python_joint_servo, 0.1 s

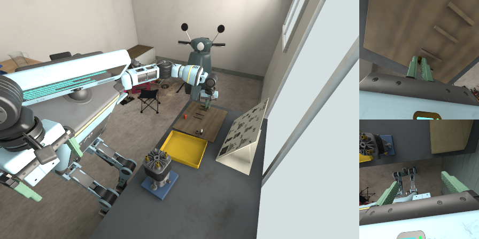R joints 28 131 47 115 -37 99 -130, 336 -272 1125, 0 0 -100, 0 -100 0, 110. L joints 121 62 -94 63 92 -83 -81, 569 562 775, 1 0 -100, -99 -14 -1, 10. Torso joints 297. Base. Camera 677 -371 1484, -24 70 -67, 95 33 0
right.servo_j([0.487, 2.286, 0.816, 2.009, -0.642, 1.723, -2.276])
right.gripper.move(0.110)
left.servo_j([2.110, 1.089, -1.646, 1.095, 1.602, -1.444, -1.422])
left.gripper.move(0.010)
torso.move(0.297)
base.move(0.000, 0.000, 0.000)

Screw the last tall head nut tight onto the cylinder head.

left.servo_j([2.134, 1.094, -1.635, 1.108, 1.596, -1.479, -1.414])
left.gripper.move(0.000)
